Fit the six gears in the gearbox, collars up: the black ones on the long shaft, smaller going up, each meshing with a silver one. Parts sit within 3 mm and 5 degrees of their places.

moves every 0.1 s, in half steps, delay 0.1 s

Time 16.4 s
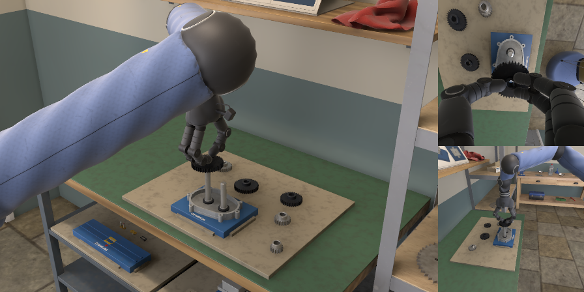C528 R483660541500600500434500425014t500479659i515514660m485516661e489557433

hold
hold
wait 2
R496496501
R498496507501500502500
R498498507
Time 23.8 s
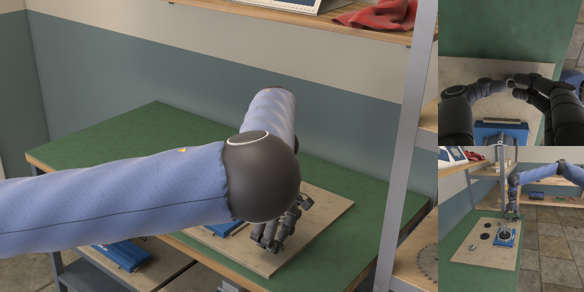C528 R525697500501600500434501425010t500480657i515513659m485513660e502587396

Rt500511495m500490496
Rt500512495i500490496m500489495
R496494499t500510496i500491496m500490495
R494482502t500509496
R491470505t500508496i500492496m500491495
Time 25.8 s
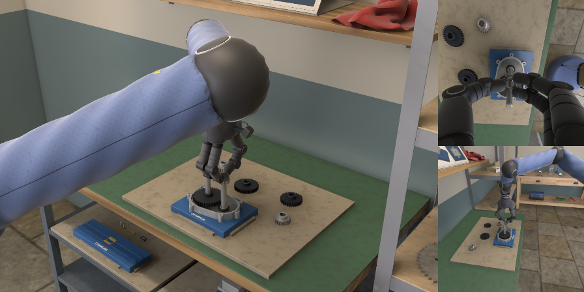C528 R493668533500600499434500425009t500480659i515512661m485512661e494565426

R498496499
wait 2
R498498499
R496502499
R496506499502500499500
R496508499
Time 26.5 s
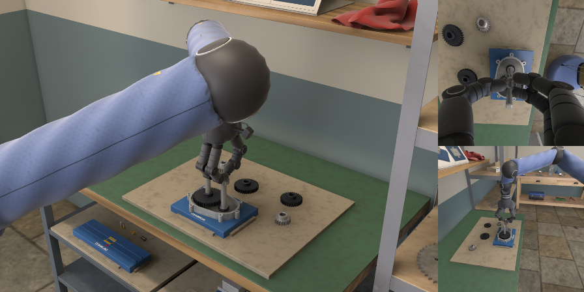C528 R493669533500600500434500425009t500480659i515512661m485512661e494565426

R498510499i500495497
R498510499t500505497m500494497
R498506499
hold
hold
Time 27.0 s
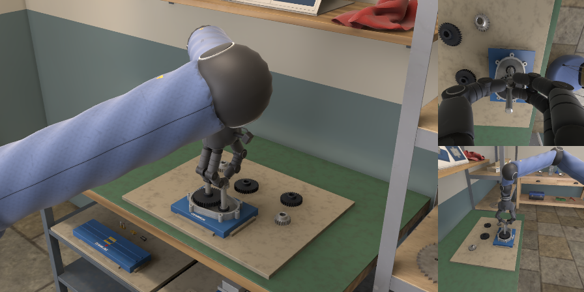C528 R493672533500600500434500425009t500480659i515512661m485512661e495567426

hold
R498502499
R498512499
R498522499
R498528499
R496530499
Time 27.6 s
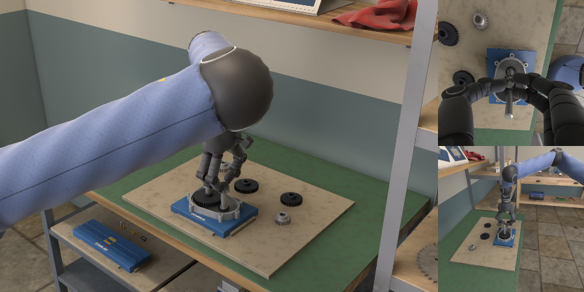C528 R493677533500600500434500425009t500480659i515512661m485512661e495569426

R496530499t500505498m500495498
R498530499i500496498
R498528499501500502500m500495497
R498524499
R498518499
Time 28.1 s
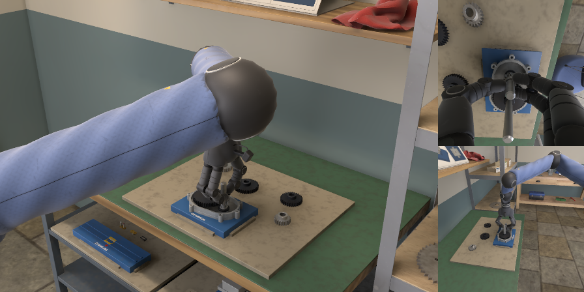C528 R493685533499600500434499425009t500480659i515512661m485512661e497573427

R496510499
hold
R498500499
hold
Rt500505497i500495497
Rt500503499i500498499m500497499
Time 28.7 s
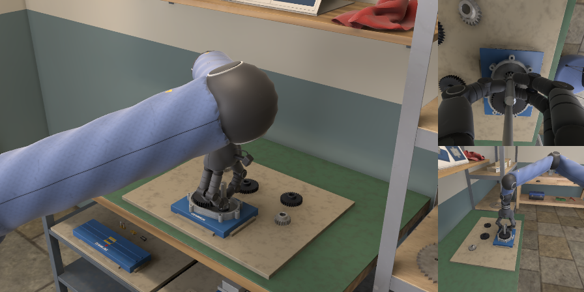C528 R493687533499600501434500425009t500480659i515512661m485512661e497574427

R498498499t500500501i500500501m500499500
R498496499t500498500i500502500m500502500
R498494499t500497500i500503500m500503500
R498492499t500495500i500505500m500505500
R498490499t500491500i500512499m500512499
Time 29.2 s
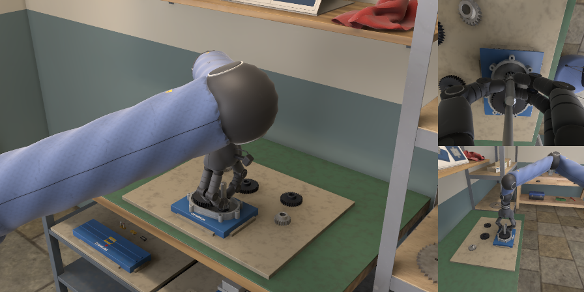C528 R493686533499600500434500425015t500477659i515515661m485515661e497574427

R496484499t500487500i500517499m500517499
R496472499t500492499
R499456498
R506442498t500500501e491476498
R514444498t500501500
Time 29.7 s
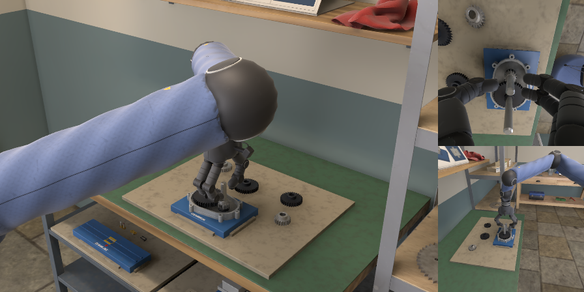C528 R494678533499600501434500425043t500466658i515531660m485531660e496570426

R524460497
R538480494
R552492492
R566504492
R578522491e505514509
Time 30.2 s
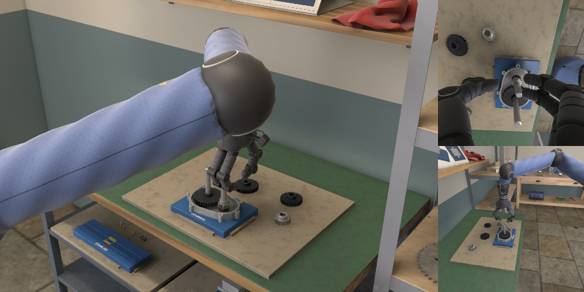C528 R508674532498600500434499425042t500467658i515532660m485532660e496570424

R584540489
R582548490499500496500
R575548488
R566542490
R550532493
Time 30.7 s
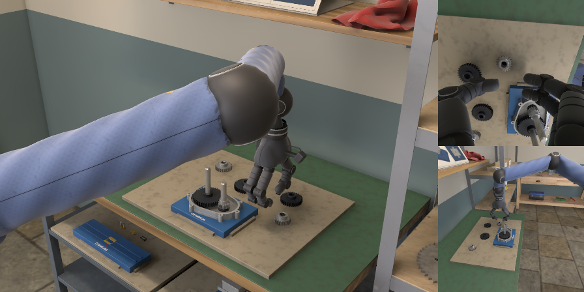C528 R528686529499600499434499425042t500467658i515532660m485532660e498576427

R528522495
R512512497
hold
hold
hold
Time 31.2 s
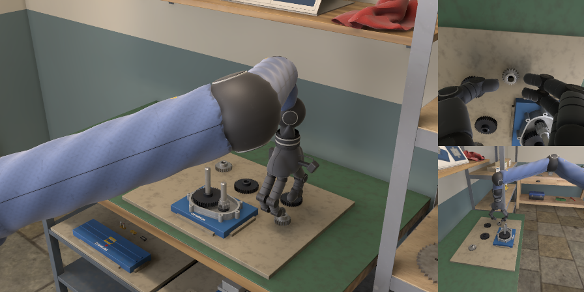C528 R532689529500600500434500425042t500467658i515532660m485532660e498578428

hold
hold
R496522501t500509500i500492500m500491500e502512514
R495544504t500512500i500488500m500488500e503520518
R495538504t500511500i500488500m500488500e504520513
R496512501t500507501i500488500m500488500e502512508
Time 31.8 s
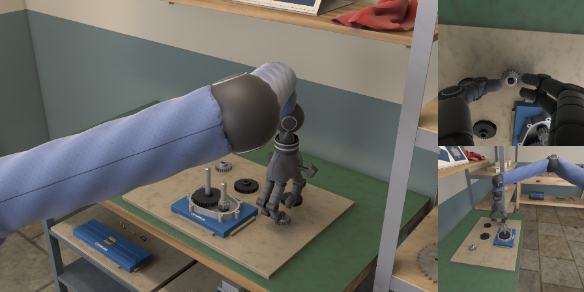C528 R532697530500600499434500425021t500478658i515521660m485521660e499580430

Rt500505501i500495500m500495500
Rt500495500m500495500
R498498499t500500497i500496497m500496497
Rt500505494i500492495m500493495
Rt500507497i500492497m500494497
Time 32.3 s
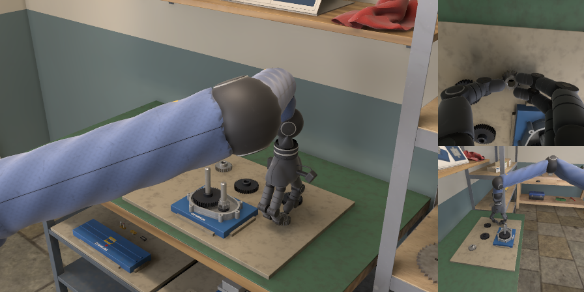C528 R532697529500600500434500425015t500478658i515516660m485514660e499580429

Rt500508497i500492497m500493497
Rt500509497i500490497m500492497
Rt500510496i500490496m500492496
Rt500511495i500489495m500491495
Rt500512494i500488494m500490495
R496496499t500511494i500489494m500491495
R494484500t500513493i500487493m500489494
R489468499t500512494i500488494m500490495
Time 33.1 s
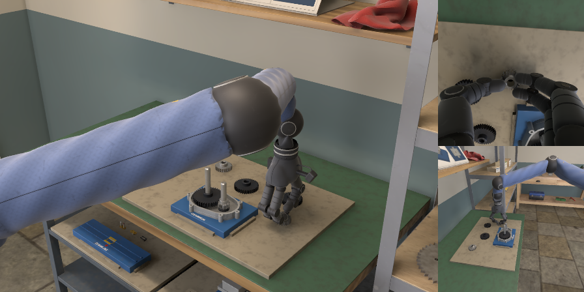C528 R531696530500600500434500425014t500478658i515516661m485514660e499580429

R471450502t500510495i500490495m500492496
R449440504
R431432505t500511494i500489494m500491495
R421426507t500513493i500488493m500490494e491468496
R421428507t500514492i500486492m500489493e489466499
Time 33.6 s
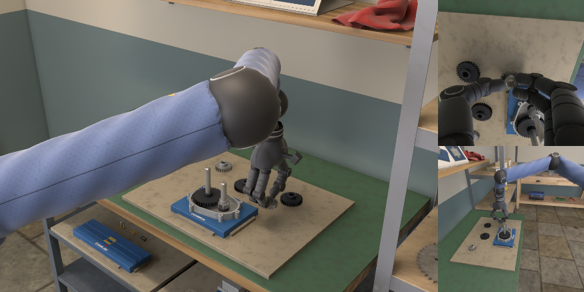C528 R518681531501600500434501425014t500478658i515516661m485513661e497573425

R423432507e488470503
R431444505e491478505
R436456507e491482507
R436470507e494488508
R433484506e496494509
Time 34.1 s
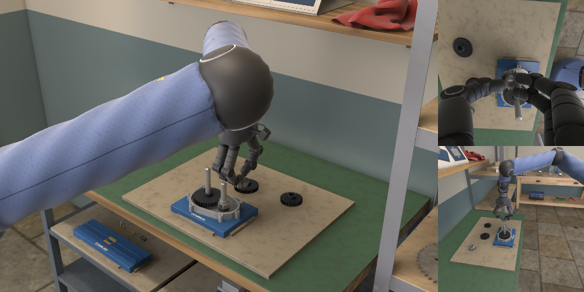C528 R500668533501600500434500425014t500478659i515516661m485513660e495566425

R449494504e500500506
R469502502e502504506
R485504500
hold
hold
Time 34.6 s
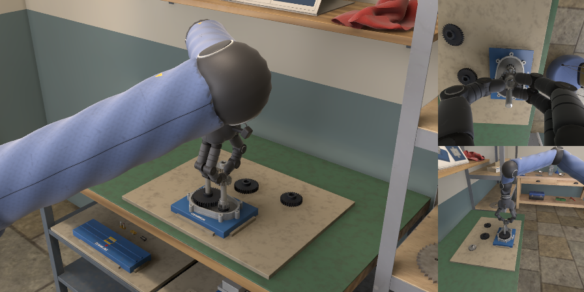C528 R493669533500600500434500425014t500478659i515516661m485513660e494566426

hold
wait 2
R498500499
R498504499502502499500
R498506499
R498508499
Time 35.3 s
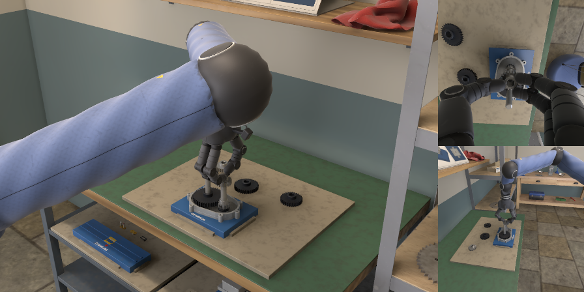C528 R493670533500600501433500426014t500478658i515516661m485513660e495567425

R496510499
R496504499
hold
R496496499
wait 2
R498504499
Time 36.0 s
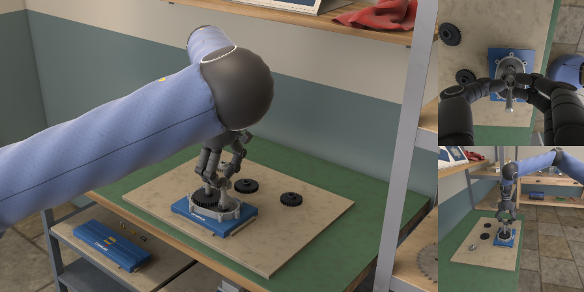C528 R493672533500600501433500426014t500478658i515516661m485513660e495568426

R498516499
R498526499
R496532499
R498532499
R498524499
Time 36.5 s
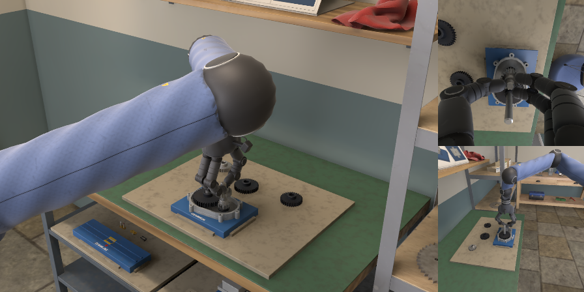C528 R493680533500600500433500426014t500478658i515516661m485513660e496571427

R496512499
R496502499
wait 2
Rt500507497i500493497m500494497
R498494499t500500501i500499500m500499500
Rt500498500i500502500m500502500
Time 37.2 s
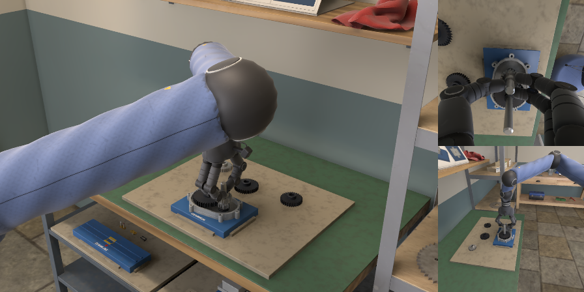C528 R493681533500600500433500426014t500478659i515516661m485513661e497572427

R496492499t500497500i500503500m500503500
R496490499t500496500i500505500m500505500
R498488499t500491500i500511500m500513500
R498478499t500490500i500513500m500516500
R499462502t500494499i500510499
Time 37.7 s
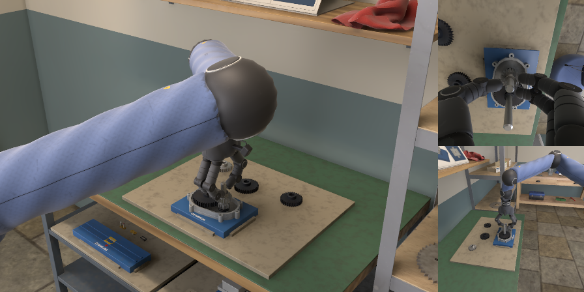C528 R493679533500600501433500426034t500469659i515526661m485526661e496572426

R502448514t500498500
R507440527m500502499e483470530
R511448534
R515464539
R521482552
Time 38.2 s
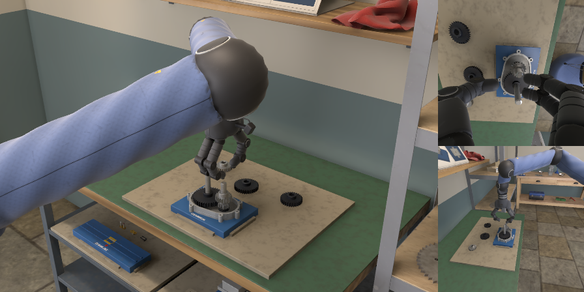C528 R496667542500600501433500426042t500467659i515531660m485532660e493565432

R527494569
R530518579499498498500
R528542579499498498500e480518593
R528562573e483530588
R526570565e486540578
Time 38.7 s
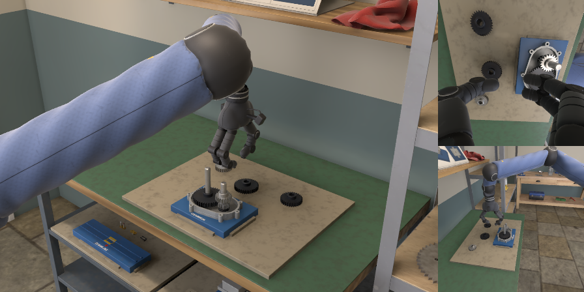C528 R505676562500600499434499425042t500467659i515531660m485532660e487567455

R522568556
R519560547
R513544532
R505528517
R499512504
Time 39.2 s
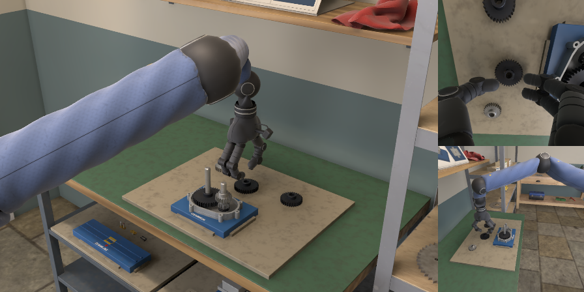C528 R509689572500600499434499425042t500467659i515531660m485532660e485575468

hold
hold
R498496499500500500500
hold
hold
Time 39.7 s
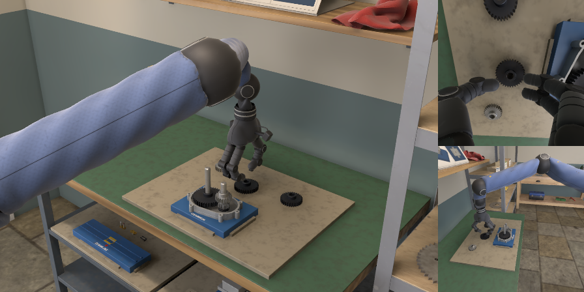C528 R509690572500600500434500425042t500467659i515531660m485532660e485576468

hold
hold
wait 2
R503522497t500510500i500492500m500492500
R507542496t500513500i500488500m500488500
R507536496t500511500i500488500m500488500
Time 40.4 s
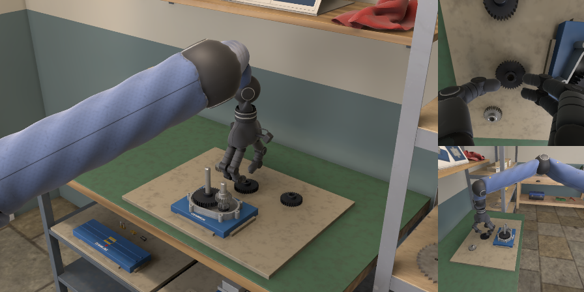C528 R510695571500600499434500425028t500475659i515525660m485525660e486579468

R502512499t500508500i500488500m500488500
Rt500506500i500495500m500495500
Rt500494500i500495500m500500499
Rt500500497i500496498m500495497
Rt500505495i500493496m500492496
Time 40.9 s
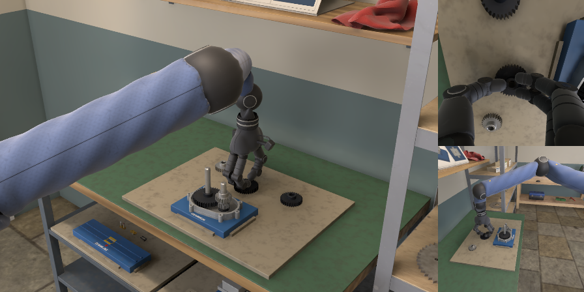C528 R511697571500600500434500425016t500478659i515515660m485518660e486580468

hold
Rt500507496i500494496m500492496
hold
Rt500509496i500492496m500489496
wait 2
R496482499t500512494i500490495m500488494
R493466496t500511494i500491495
R481446482t500511495m500489495
R471430469t500512494i500491495m500488494e504466468
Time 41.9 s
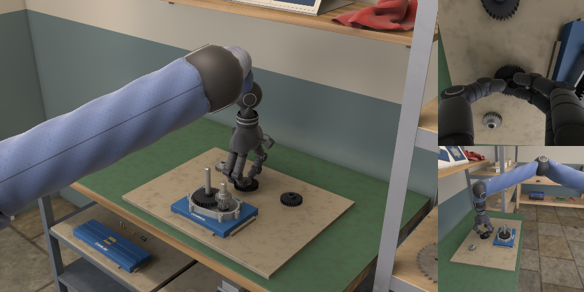C528 R510693571500600500434500425014t500479658i515513660m485516660e486577465

R462418459t500513492i500490494m500487493e503458458
R454412454t500514491i500489494m500486492e504458453
R451412451e505462449
R451414451i500490494e503464451
R456428454499500502500e501472458
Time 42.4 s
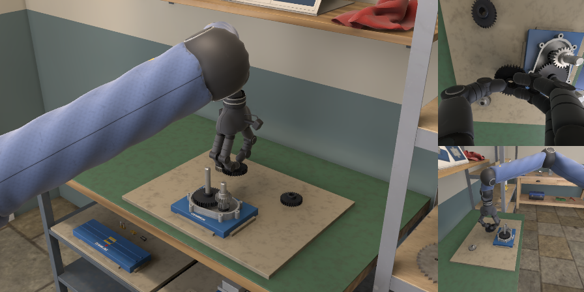C528 R499672559501600501434501425013t500479659i515513660m485516661e488565450

R460440459e495466466
R462454461e490460472
R461464463e495470472
R457478458e504490468
R457490456e509502464
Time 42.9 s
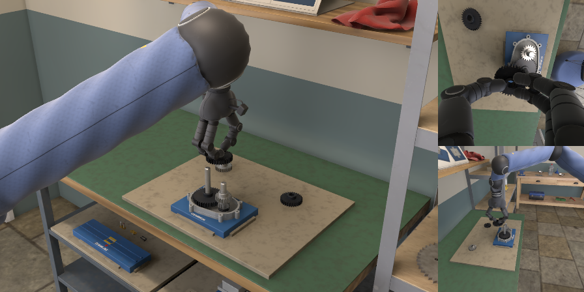C528 R489660549500600501434501425013t500479659i515513660m485516661e488557439

R467498463e510506475
R480500479
R489500491
hold
R496496499
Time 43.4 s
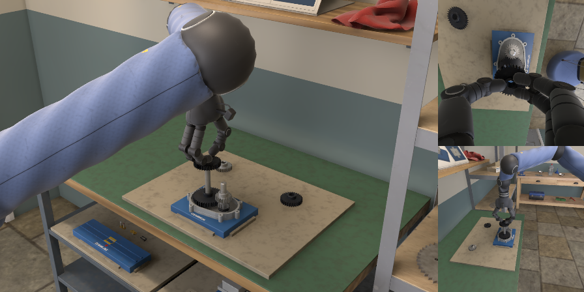C528 R483661542500600500434500425013t500479659i515513660m485516661e489557434

hold
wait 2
R498496499t500513492m500487493
R498500499
R499504498
R498506499
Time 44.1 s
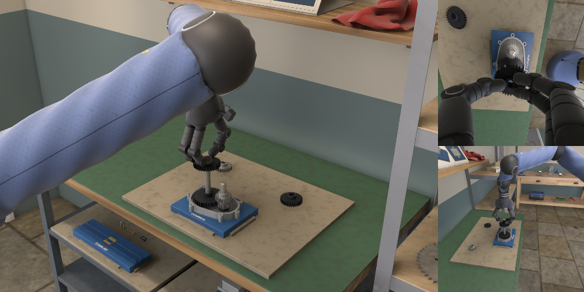C528 R483662542500600500434500425013t500479659i515513660m485516661e489558434

R498506499
R498506499
R498504499
hold
hold
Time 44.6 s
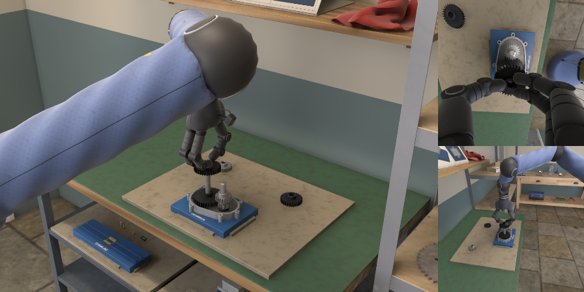C528 R483665542500600500434500425013t500479659i515513660m485516661e490559435

hold
R498500499
R498512499
R498524499
R498532499
R498534499
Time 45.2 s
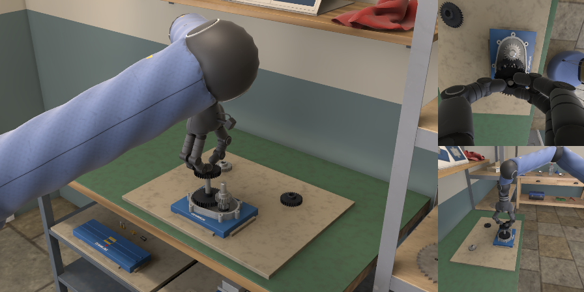C528 R483669542500600500434500425013t500479659i515513660m485516661e491562435

R498534501
R498534499
R498532499
R498526499
R498520499
